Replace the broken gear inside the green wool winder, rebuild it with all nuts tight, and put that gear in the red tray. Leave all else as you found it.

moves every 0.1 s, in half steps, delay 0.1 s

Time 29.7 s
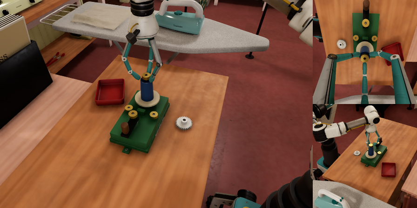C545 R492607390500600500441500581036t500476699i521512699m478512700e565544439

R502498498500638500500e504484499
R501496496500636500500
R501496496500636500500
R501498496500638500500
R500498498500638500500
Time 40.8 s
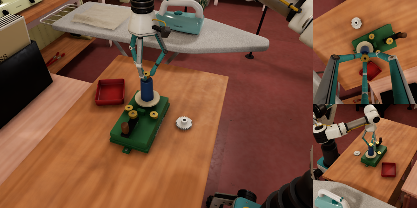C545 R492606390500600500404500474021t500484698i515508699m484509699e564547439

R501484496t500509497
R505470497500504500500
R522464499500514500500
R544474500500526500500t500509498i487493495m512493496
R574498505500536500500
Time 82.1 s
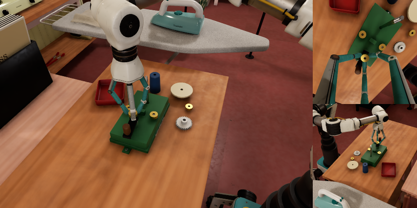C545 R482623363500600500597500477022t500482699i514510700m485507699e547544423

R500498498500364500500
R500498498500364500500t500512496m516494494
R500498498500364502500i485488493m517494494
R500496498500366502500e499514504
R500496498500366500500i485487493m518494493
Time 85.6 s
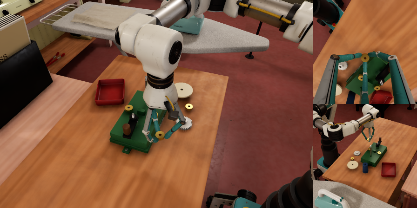C545 R504632346500600500402500521022t500483699i516509700m486509699e546555424

R541568469498538500500
R525558479500532500500
R514542488
R507530495
hold
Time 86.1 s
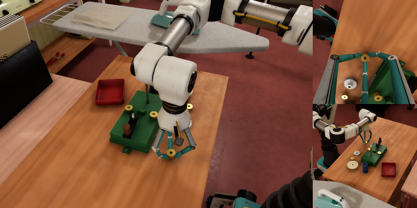C545 R511645341500600500410500544022t500483699i515509700m486509699e544562423

R500506498
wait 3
Rt500506499i489494496m510495497
Rt500502500i496498499m503498499
Rt500499500i501500500m499500500
R500494498i501501500m499501500
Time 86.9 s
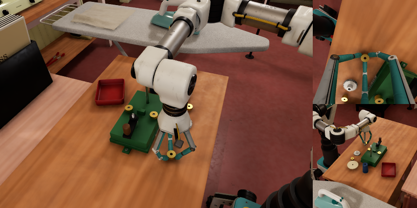C545 R511646341500600500410500544023t500482699i516509700m485508699e544563423

R500482498t500498500i502501500m499501500
R498462500t500498500i502501500m498501500
R484436510500506500500t500496500i503502500m497502500
R466414523500512500500t500497500i503502500m496502500e514454512
R446402539500518500500t500498500m497502500e516448512
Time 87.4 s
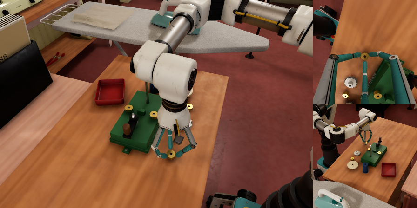C545 R511642341500600500410500544030t500479699i519511700m483510699e544561423

R432400549500520500500t500499500m498501500
R421406557500522500500
R415416561500522500500
R415434561500522500500
R421458557502520500500
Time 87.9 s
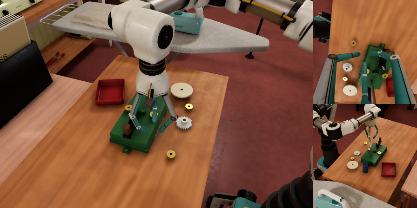C545 R496622352500600499418500557035t500476699i521512700m479512699e547551425

R435488547502520500500
R449514535502520500500
R469538520502516500500
R482550510500510502500
R493546503500506502500
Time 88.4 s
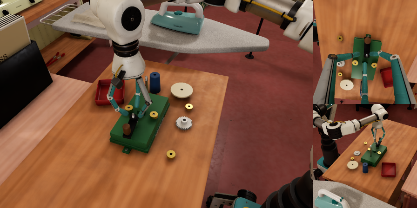C545 R483620362501600500427501568035t500476699i521512700m479512699e546551424

R500532500
R502516498
R503508496
hold
hold
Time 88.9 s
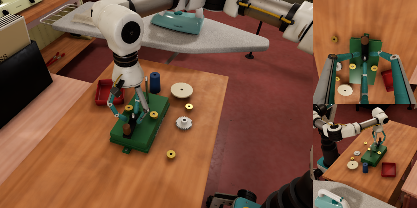C545 R482627363500600499429500570035t500476699i521512700m479512699e546555424

hold
Rt500502500i497498500m502499500
Rt500508500i492495500m507496500
R500498498500498500500t500511500i489493500m510494500
Rt500503500i498499499m501499500
Rt500504498i492495496m507496497
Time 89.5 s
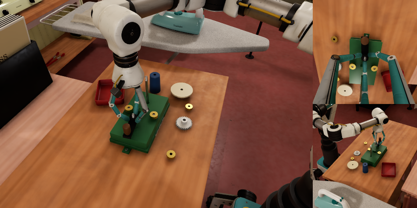C545 R482627363500600499428500570020t500484700i514508701m485508700e546555424

R501494496t500512495i482490492m517490493
R501484496t500518493i476486490m523487490
R501468496
R503456496502502500500
R503448496t500517494i478485490m522487490e505468497
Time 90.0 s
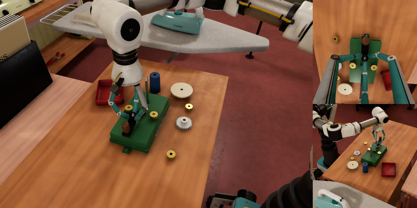C545 R482624363500600499428501570017t500485698i512508699m487508698e546554424

R509446495m522486490
R518450490500500500500t500519493i476484489m524485489
R543470480
R569490467
R595514457m524484489
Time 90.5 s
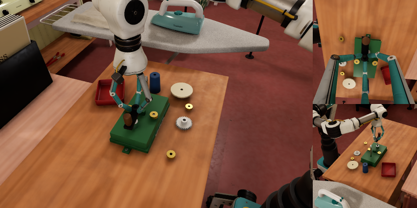C545 R486615361500600500429500570017t500485698i512508699m487508698e548548424

R608532451
R612548449
R612556449
R610564451e506524513
R606568452
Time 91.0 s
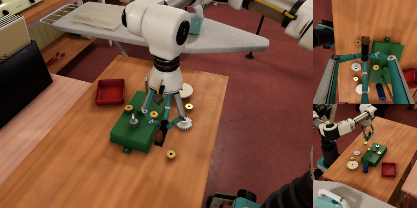C545 R508624351499600500429500570017t500485698i512508699m487508698e551550429

R597572455i476483489
R584572462
R563568471
R541560480
R522546489
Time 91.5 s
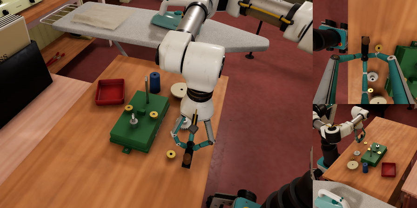C545 R526639343500600500429500570017t500485698i512507699m487508698e549556428

R511532493
R503516496
hold
Ri477483489m523483489
hold
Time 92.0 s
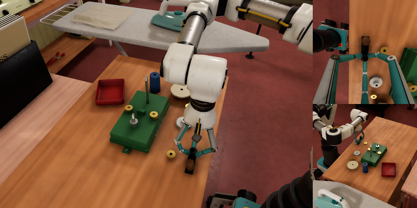C545 R528644343500600500429500570017t500485698i512507699m487508698e549560428

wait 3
R500500500
hold
hold
R500500498
Ri478482489
hold
hold
Rt500510497i489491495m512492495
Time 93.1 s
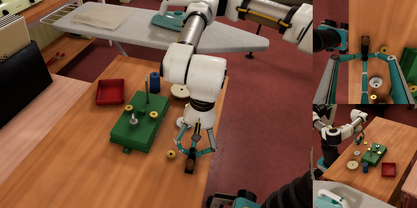C545 R528645343500600499429500570017t500484698i512507699m487507698e549561428

Rt500501500i500500501m500501500
Rt500499500i501501500m499501500
R500494498502498500500t500499500i502501500m499501500
R500482498t500498500i502501500m499500500
R498464498500502500500t500498500i502501500m498501500
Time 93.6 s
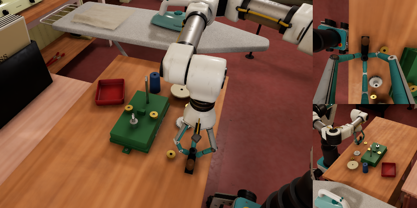C545 R528644343500600500428500570022t500482699i514508699m485509699e549560428

R488440502500512500500t500494500i506504500m494503500
R472424510500524500500i506504500e515456508
R449414521500536500500t500496501
R427414530500542500500i502501501m498501501
R408422537500546500500
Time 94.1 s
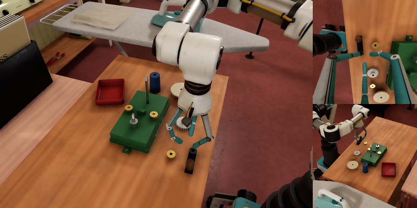C545 R522631345500600500439500579036t500475699i521512699m480512699e550553429

R395432544500546500500
R389444545500546500500
R384454548502546500500e494478487
R384470548502546500500
R388484547502548500500
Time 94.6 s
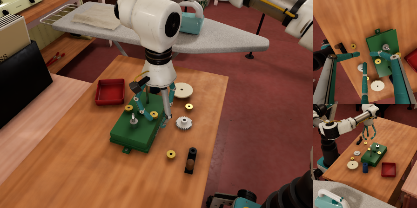C545 R500619355501600500469501595037t500475700i521513700m479512700e551548428

R406502539502548502500
R425520530502546502500
R453542518502544502500
R477560507500538502500
R494570501500526502500
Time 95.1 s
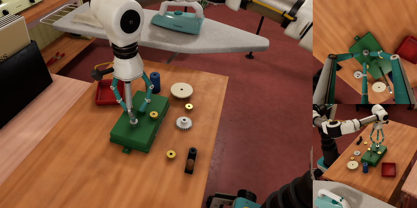C545 R482622362501600500502500600037t500475700i521513700m479512700e547548423

R500566500500514502500
R502550498
R501534496
hold
hold
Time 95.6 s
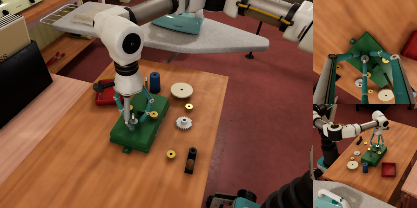C545 R482634363500600499511501599037t500475700i521513700m479512700e546555424

R500500498
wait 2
Rt500506500i495497500m506497500
Rt500511500i490494500m511494500
Rt500508500i494496500m506497500
R502498498502498500500t500504499i494496498m507496498
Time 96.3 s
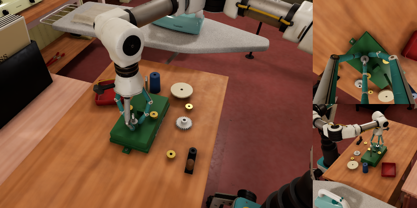C545 R482634363500600499511501599023t500482700i515509700m484509700e546555424

Rt500507497i490494496m511493495
R500494498i490494496m512493495
R501480496500500500500i490495496m510494496
R500464498500502500500m510495496
R500444498
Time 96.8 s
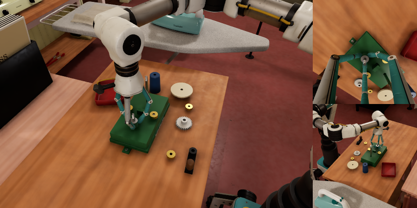C545 R482633363500600500510500599020t500483699i514508699m485507699e546555424

R500430498500502500500
R501422496500502500500t500508497i489493496m512497496
R499426494500504500500t500509497i488492495m514496495
R493446479500516500500t500507497i489492495m512497496e493468481
R484470459500530500500t500505499i489493496m510498497
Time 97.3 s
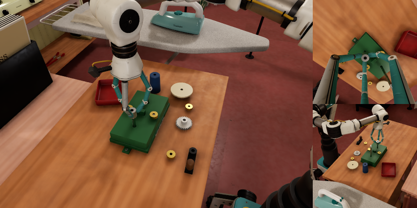C545 R482619362500600500512500599020t500484698i515509699m486507699e547549423

R471508433500542500500
R464540414500546500500
R459570407500548500500t500506498
R459584407502548500500
R464592416500548500500
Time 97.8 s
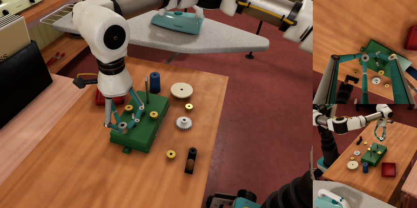C545 R475624348500600500542500591020t500484699i515509699m487507699e539548412

R470592429500548502500
R479584449500544502500
R487570466500536502500
R495550481500524502500
R499534492
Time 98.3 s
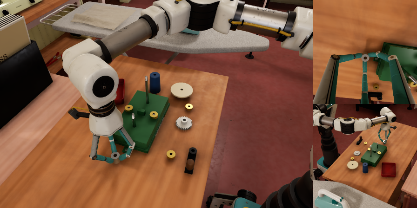C545 R469642336501600500568500573020t500484698i515509699m487507699e531558400

R500518498
Ri487493495m510498497
Rt500507498i486492495m512497497
Rt500508498i484491494m514497496
Rt500509497
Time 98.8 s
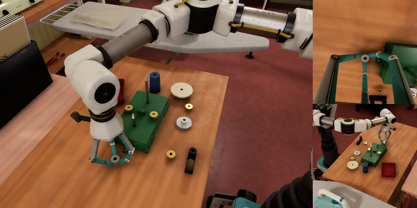C545 R469645335500600500570501571020t500484698i515509699m487507698e531560399

hold
R500498498500500500500m514496496
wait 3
R500498498
hold
hold
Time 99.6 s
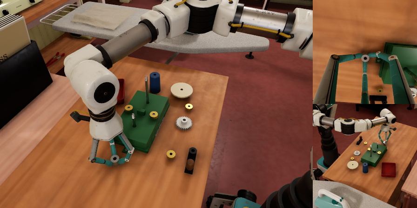C545 R469645335499600500571501571019t500485698i515509699m487508699e531560399

hold
hold
R504504499t500504499i492495497m507498498
R504508499500498498500t500499500i499500500m500499500
Ri501500500m499500500
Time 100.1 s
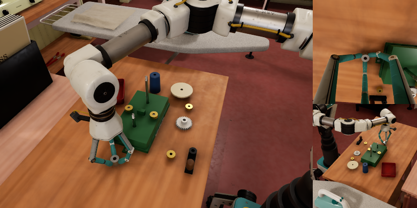C545 R469645335499600499570501571020t500484698i516509699m487508699e531560399

R502504498t500499500i501501500m498501500
R503486496t500498500i502501500m498502500
R502466498t500497500i502501500m498502500
R506438503502508502500t500494500i504502500m495503500
R511418510501518504500t500495501
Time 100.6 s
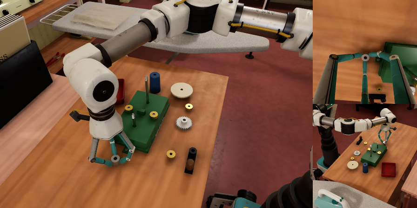C545 R469643335500600499570500571027t500481698i518511699m483510699e531559399

R519406521501528504500t500496501m496502500
R530404533501532504500t500498501
R542412548501534504500m499501501
R552422560501536504500
R562438574501536504500
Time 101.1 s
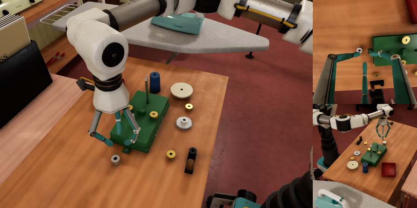C545 R474624342497600501583502556036t500476699i521512699m479512699e536548406

R569454583501536504500
R574474591501536504500
R576492592499538504500
R572514587499538504500e577498584
R566534576499536504500
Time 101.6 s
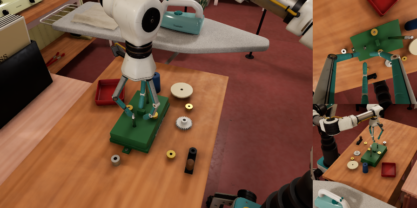C545 R489617361493600502595506531037t500476699i521512699m479513700e550542425

R552550560499534504500
R538562542499530504500
R523566523500522502500
R511560510
R504546501
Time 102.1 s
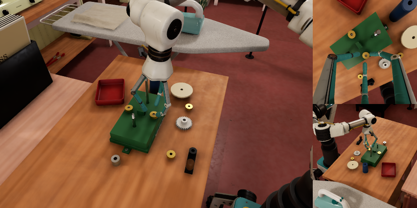C545 R498629372490599503599509510037t500476699i521512699m479513700e561545437

R500532498502502500500
hold
hold
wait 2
Rt500505500i496498500m505497499
R502498498500498500500t500510500i491495500m509494499
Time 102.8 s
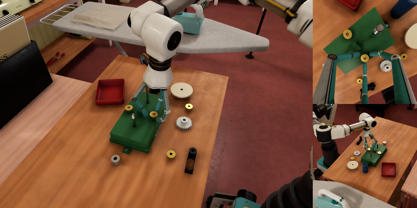C545 R498634372490599504599509509037t500476699i521512699m479513700e560548437

Rt500503499i496498499m505497498
R502498498500494500500t500509497i488493496m513492496
R500498498502482500500t500516494i479488491m522487491
R500498498504464499500i479487491m523487491
R500498498507432497500i480487492
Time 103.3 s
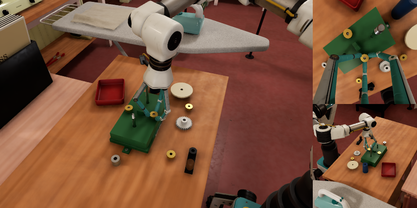C545 R498635372490599503599509512022t500483698i514509698m485508698e561549437

R500496498508404497500t500516495e504502503
R500496498511384495500m523488491
R500496498513378496500t500516494i480486491m523487490
R501498496513376496500
R500498498513376496500t500517494i479486490m524487490
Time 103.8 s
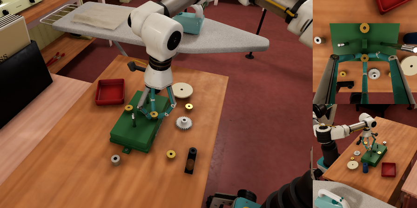C545 R498634372491600503570504571021t500483698i514509698m485508698e561549437

R500496498513374496500t500517494i478485490m525486489e503504505
R500496498513374496500t500518494
R502496498513374496500i477484489m526485489
R502498498513376496500
R502498498513376496500
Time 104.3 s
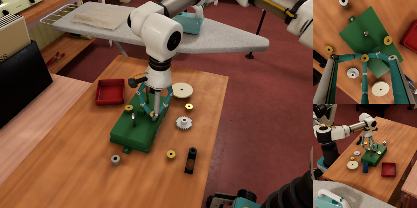C545 R498634372491599504487495599021t500483698i514509698m485508698e561551438

R500496498513376496500e502504502
R500496498513374496500
R500496498513374496500
R500498498513374496500
R500498498513378496500e502502502
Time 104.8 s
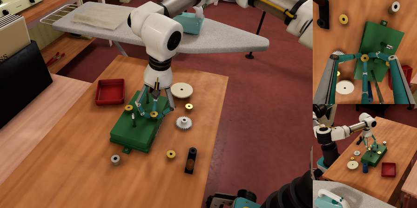C545 R498634372491600503414490550021t500484697i514509699m486509699e560552438

R500498498510392497500
R500498498510410497500
R500498498506442499500m525484488
R500498498504470501500
hold
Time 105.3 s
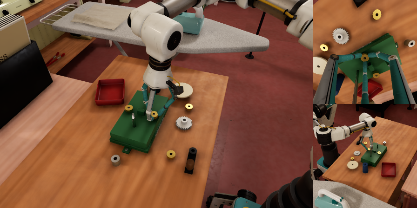C545 R498634372491600504403492478021t500484697i514509698m486509699e560552438

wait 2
R500496498t500513496i482488492m519487491
R502492498500502500500t500504499i494496498m507496498
R504486499500510500500t500499500i501500500m499500500
R507480497498526502500t500499500i501501500m499501500
R507480497495562503500t500498500i501501500m498500500
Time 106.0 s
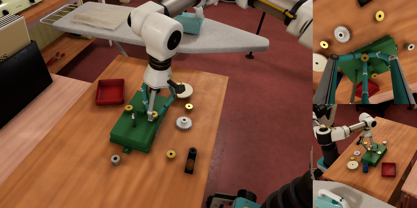C545 R498634372491600503403492476023t500483698i516509699m485510700e561552438

R505486495491596505500t500498500i501501500m498500500e504490501
R501494496489622505500t500497501i503501500m496502500e502492500
R501498496487632504500t500497501i503501500m496502500
R500500498487636504500t500497501i503501500
R502500498487636504500e504496503
